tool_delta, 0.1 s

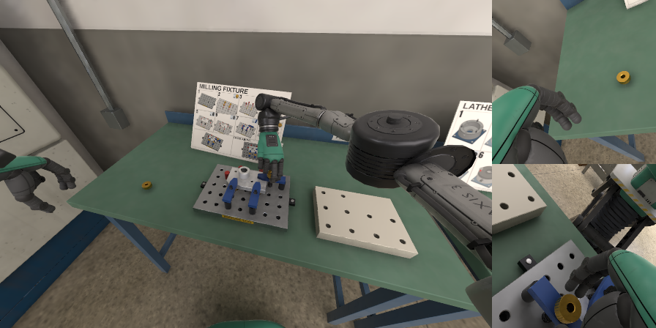R 89 384 396, -2 100 -1, 9 -1 -100, 38, tips 14 20 124, 24 73 125, 7 73 126, -10 41 66, -21 39 59. L -430 301 236, 0 100 1, 20 0 -98, 50, tips 15 -15 125, 23 -79 126, 6 -79 125, -10 -40 66, -21 -39 60. Base. Head -2 35. Camera 472, 0 66 75, 100 0 0

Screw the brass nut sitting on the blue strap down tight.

R501499499500502474499t500500500i500500500m500500500r500500500l500501500 L500500500500500500499t500500500i500500500m500499500r500500500l500500500 B500500500
